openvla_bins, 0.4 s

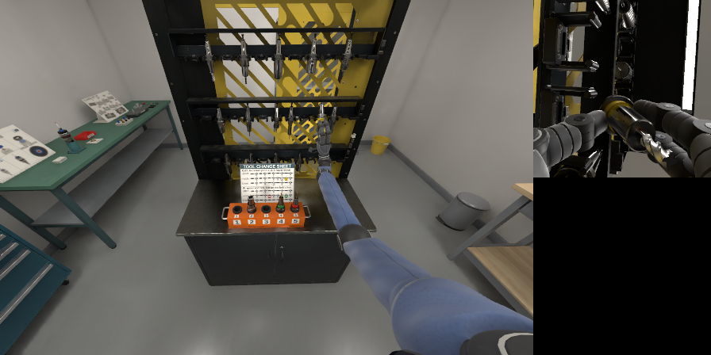R 298 -297 963, -21 -87 -45, 2 45 -89, 21, tips 0 -25 174, 15 20 176, -15 16 175. Base. Camera 846, -1 -78 -63

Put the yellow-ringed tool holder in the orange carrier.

128 128 130 129 129 128 7 128 126 129 128 127 127 128 128 128 127 128 128
